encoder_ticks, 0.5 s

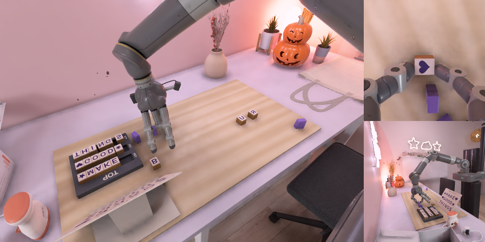R joints 26 67 44 78 -77 80 -136, 666 -34 40, -16 -15 -98, -82 58 5, 24, tips 0 -25 176, 30 118 163, 0 23 178, -30 118 163. Torso joints 765. Base. Camera 208 214 510, 61 -44 -66, -62 -78 -5
2343,2813,2550,2939,1170,2957,499,24,0,-25,176,30,118,163,0,23,178,-30,118,163,765,0,0,2048

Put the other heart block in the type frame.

2353,2801,2569,2946,1160,2978,493,9,0,-20,175,30,108,169,0,17,176,-30,109,169,766,0,0,2048
